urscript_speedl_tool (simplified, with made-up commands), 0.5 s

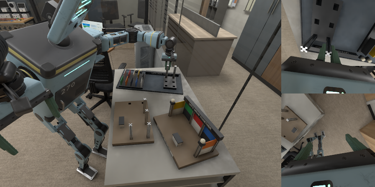R -263 305 226, 1 100 1, -41 1 -91, 110. L 222 586 1039, 0 100 0, -99 0 14, 16. Base. Camera 699, 0 63 77, 100 -1 0

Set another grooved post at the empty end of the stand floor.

right: speedl(in_tool([0.000, 0.000, 0.000, 0.00, 0.00, 0.00]), a=5)
right: rq_move(0)
left: speedl(in_tool([0.031, 0.020, -0.066, -0.01, 0.00, -0.01]), a=5)
left: rq_move(255)
set_base([0.000, 0.000, 0.000])
